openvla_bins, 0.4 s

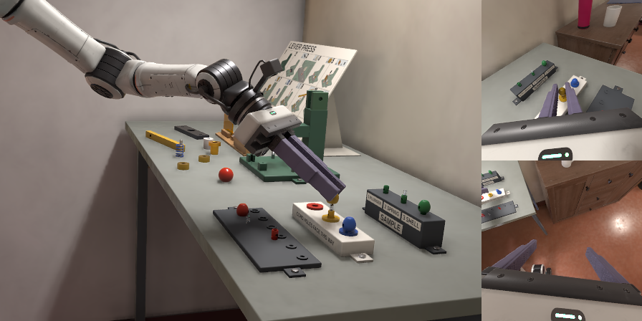R -236 -109 418, 38 91 18, -18 26 -95, 128. L 143 44 917, 69 68 -24, -47 18 -86, 19. Base. Camera 325, 6 -97 -24

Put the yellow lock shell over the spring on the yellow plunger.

128 128 128 128 128 128 255 128 133 130 128 127 126 28 128 128 128
